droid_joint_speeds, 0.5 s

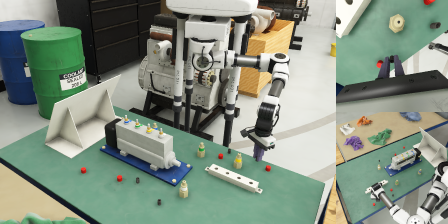R joints -101 92 103 112 93 77 35, 554 327 47, 0 0 -100, -72 -69 0, 13. Torso joints 669. Base. Camera 1612 250 809, -83 -26 -48, -30 95 1

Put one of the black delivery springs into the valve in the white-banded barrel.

[0.18, 0.16, -0.29, 0.23, -0.23, 0.19, -0.39, 1.00, 0.000, 0.000, 0.000, 0.000]
